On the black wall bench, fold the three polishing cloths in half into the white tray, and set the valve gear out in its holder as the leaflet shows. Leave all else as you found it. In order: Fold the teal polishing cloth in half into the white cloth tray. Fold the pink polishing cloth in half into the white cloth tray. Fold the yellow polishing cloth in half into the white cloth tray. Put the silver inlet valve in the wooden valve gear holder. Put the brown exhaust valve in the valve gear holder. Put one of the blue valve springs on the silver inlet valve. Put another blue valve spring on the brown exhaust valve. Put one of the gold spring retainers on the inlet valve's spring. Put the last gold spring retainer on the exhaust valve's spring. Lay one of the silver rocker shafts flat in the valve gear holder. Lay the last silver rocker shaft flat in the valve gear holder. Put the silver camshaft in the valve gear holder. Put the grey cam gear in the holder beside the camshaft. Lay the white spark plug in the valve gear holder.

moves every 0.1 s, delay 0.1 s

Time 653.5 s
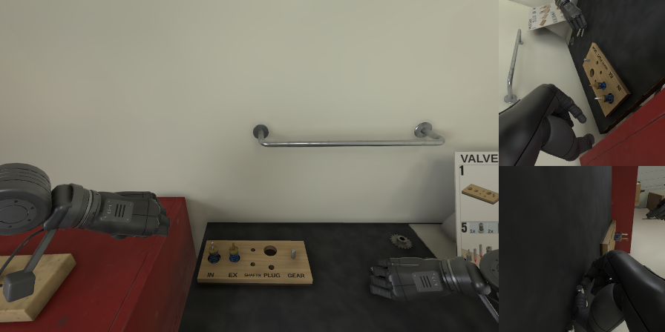C529 R573624336486573567402500479000t518535606i519556608m506544570r490540563l479540556e628581239 L449583337497582557400500495009t515470624i515436626m507456574r490460566l479461560e367559265 E509520

Rr500501498l500501499
R500500499
Ri500497499m500500499l500501499
Rt500503499i501497498m500501498r500501499
Ri501496498r500501498l500500498
R500499499t500504498m500500497r500501498l500501498
R500498499i501495498m500500497r500501498
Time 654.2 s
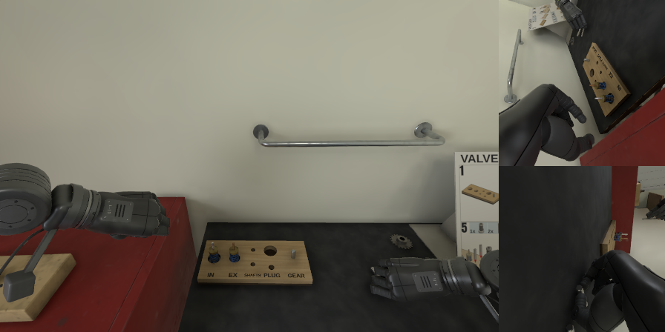C529 R573624336486573567402500479000t518535606i519556608m506544566r490542559l478541553e628581239 L449583337497582557400500495009t515470624i515436626m507456574r490460566l479461560e367559265 E509520

R500496499t500504499i500496499r499501498l500501499
R500494499t500502499i500497499
R500492500i500498499m500500502r500500501l501499501
R500490500m500500503r500499502l501499502
R500489499t500503500i500498499m500500503r500499502
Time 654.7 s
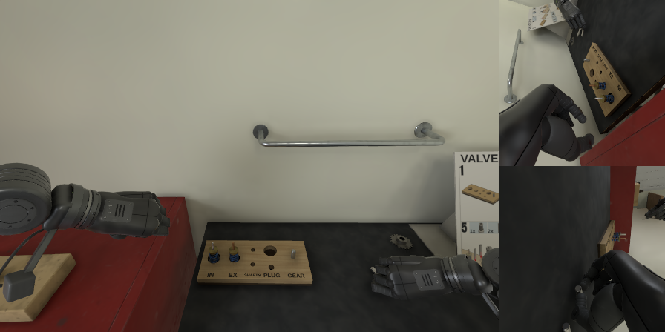C529 R573622336486573567402500479000t517535606i519555608m506544565r490542558l478541552e628580239 L449583337497582557400500495009t515470624i515436626m507456574r490460566l479461560e367559264 E509520

R500488499
R500490499t500501500i500498499m500500502r500500501l500499501
Rt500500501i500499501m500499507r500499506l500498505
Rt500504501i500498501m500499507r500499507l500499506
Rr500499505
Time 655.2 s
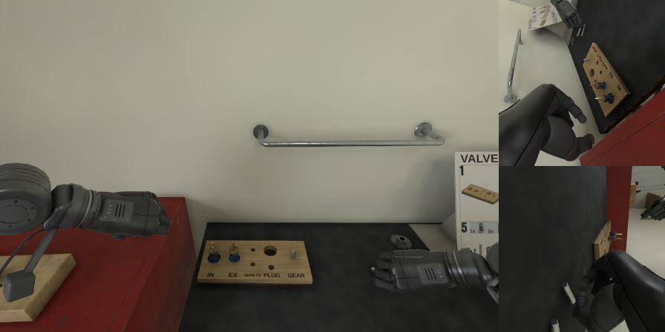C529 R573618336486573567402500479000t517538606i519553608m507543571r490541563l478539557e628579239 L449583337497582557400500495009t515470624i515436626m507456574r490460566l479461560e367559264 E509520

Rt500505500i500498499
R500498499499501500500t500498499i499504499l501500500
R501497500497502500500i500504499
R503495501494503500500t500495500i499504500
R504494502490505499500t500495500i499504500
